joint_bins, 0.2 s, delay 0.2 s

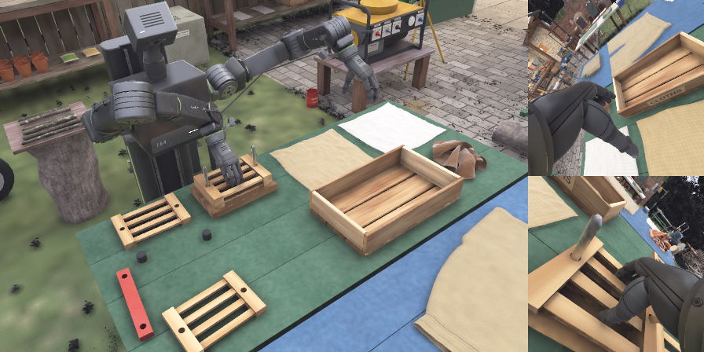R joints 123 -2 -110 128 75 -79 134, 340 63 62, 0 0 -100, 100 -5 0, 63, tips 13 3 104, 18 77 105, 3 80 106, -11 76 102, -23 76 91. L joints 156 79 -129 99 -93 81 -151, 477 455 251, 0 -1 -100, -98 -21 0, 81, tips 13 10 103, 18 -89 104, 3 -90 105, -11 -90 102, -24 -88 86. Torso joints 580. Base. Camera 1284 -450 858, -66 44 -60, 59 80 -6

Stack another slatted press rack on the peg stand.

144 131 129 127 142 138 119 175 127 107 130 128 138 128 128 132 128 128 128 128 128 128 128 128 128 128 128 128 128 128 255 128 128 128 128 128 128 128 128 128 128 128 128 128 128 128 128 128 128 128
